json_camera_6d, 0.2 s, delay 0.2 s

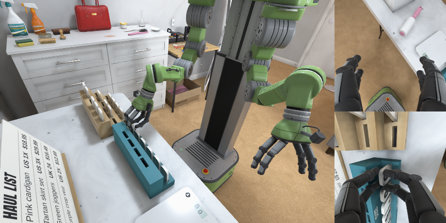R -145 63 807, -37 86 35, 72 3 70, 9, tips 18 -31 147, 18 -7 134, -18 -7 135, -18 -31 147. L 335 170 513, -13 98 15, -99 -13 -5, 126, tips 18 74 147, 18 -74 147, -18 -74 147, -18 74 147. Base. Camera 611, 6 -80 -60
{"right": {"position": [-0.145, 0.063, 0.807], "rotation": [-0.589, -0.510, 0.627, 0.718, 0.027, 0.696], "gripper": 0.009, "thumb": [0.018, -0.031, 0.147], "index": [0.018, -0.007, 0.134], "middle": [-0.018, -0.007, 0.135], "ring": [-0.018, -0.031, 0.147]}, "left": {"position": [0.335, 0.170, 0.513], "rotation": [0.031, 0.154, -0.988, -0.991, -0.126, -0.050], "gripper": 0.126, "thumb": [0.018, 0.074, 0.147], "index": [0.018, -0.074, 0.147], "middle": [-0.018, -0.074, 0.147], "ring": [-0.018, 0.074, 0.147]}, "base": [0.000, 0.000, 0.000]}

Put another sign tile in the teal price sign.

{"right": {"position": [-0.166, 0.001, 0.787], "rotation": [-0.588, -0.510, 0.627, 0.718, 0.027, 0.695], "gripper": 0.009, "thumb": [0.018, -0.031, 0.147], "index": [0.018, -0.007, 0.134], "middle": [-0.018, -0.007, 0.135], "ring": [-0.018, -0.031, 0.147]}, "left": {"position": [0.335, 0.170, 0.513], "rotation": [0.031, 0.153, -0.988, -0.991, -0.125, -0.050], "gripper": 0.126, "thumb": [0.018, 0.074, 0.147], "index": [0.018, -0.074, 0.147], "middle": [-0.018, -0.074, 0.147], "ring": [-0.018, 0.074, 0.147]}, "base": [0.000, 0.000, 0.000]}
